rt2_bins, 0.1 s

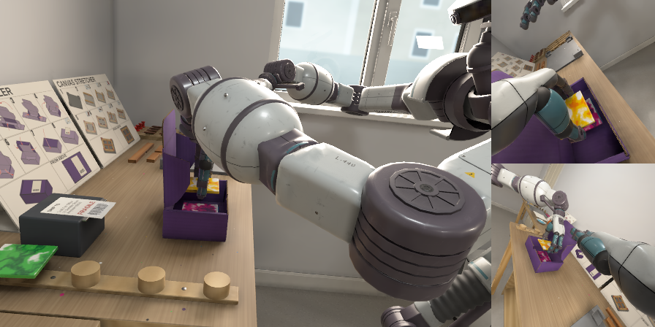R 670 -253 1037, 27 31 -91, 59 70 41, 35, tips 73 128 92, 38 178 119, 6 190 125. L 745 14 936, 1 -1 -100, -7 100 -1, 82, tips 21 -4 154, 29 -106 155, 6 -106 154. Base. Camera 670 817 1227, -2 -96 -28, -99 0 10

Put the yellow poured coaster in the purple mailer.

0 128 128 128 128 128 128 179 128 128 128 128 128 128 128 128 128 129 124 118 128 128 128 111 128 128 128 128 128 128 128 128 128 128 128 128
